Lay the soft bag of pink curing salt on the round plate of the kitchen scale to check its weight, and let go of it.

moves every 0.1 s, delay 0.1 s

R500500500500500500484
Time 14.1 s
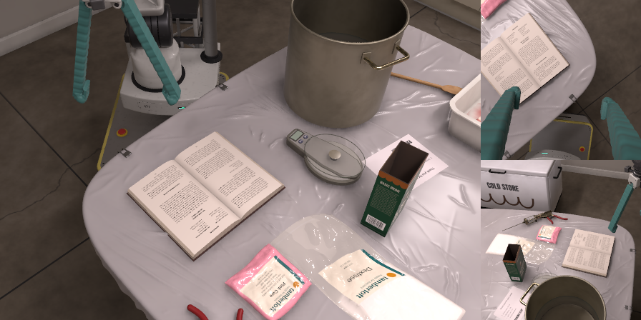C549 R435694464500600500400500503190e425568591

R505501495500501500500
R513503487500504500500
R522506476500506500500
R531508467500507500500
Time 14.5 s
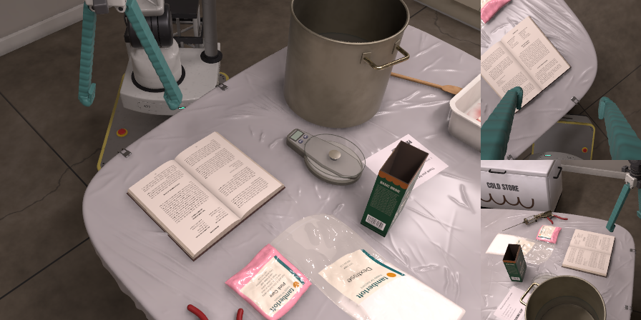C549 R438695461500600500400500506175e425569588

R537510462500508500500
R538510460500509499500
R537510460499508499500
R537511460499508498500
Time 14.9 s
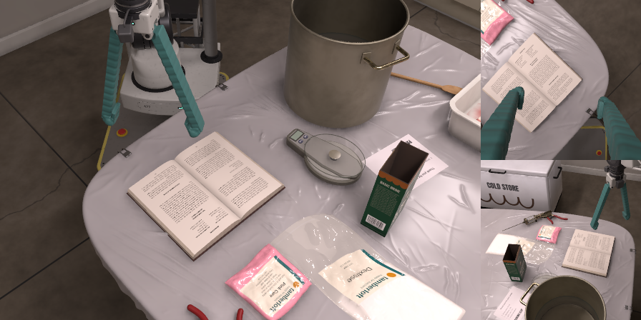C549 R453699444499600501402498519174e431572570

R538511460499508498500
R537512460498508499500
R538512461498508499500
R537513461499508498500
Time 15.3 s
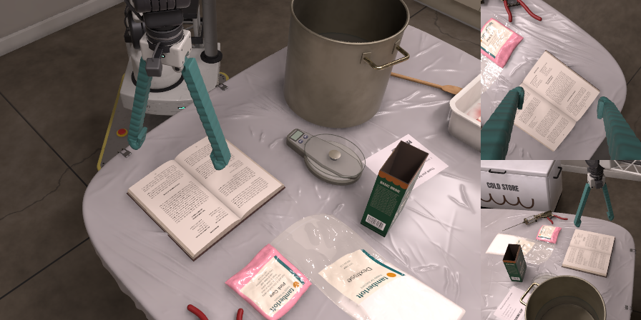C549 R469704427498600501405498530174e438579552

R536514461499508498500
R536514461498509499500
R537514461498509499500
R537516461499508499500
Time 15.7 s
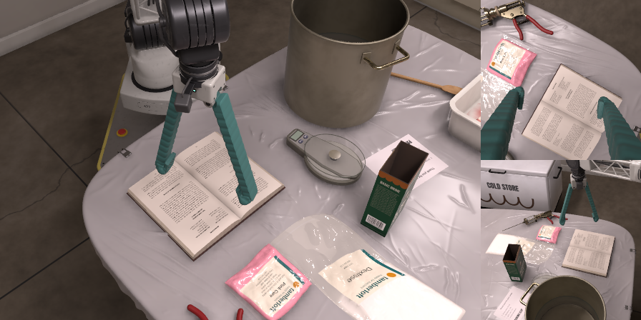C549 R485709411499600501409498542174e447588534

R536517462499508499500
R537518462498508498500
R536520462498508498500
R534522463499508499500
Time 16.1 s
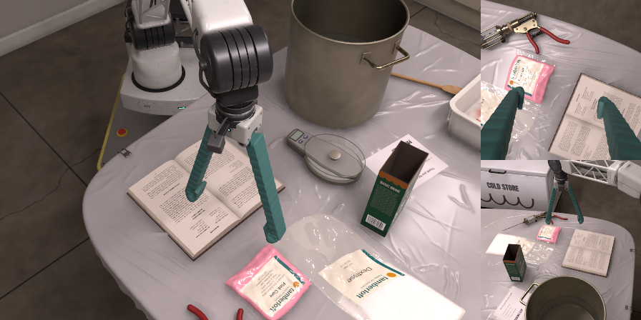C549 R500717394499600501415499553174e457600516

R534526464499508499500
R533529466499508499500
R527531471498508499500
R519531479498508499500
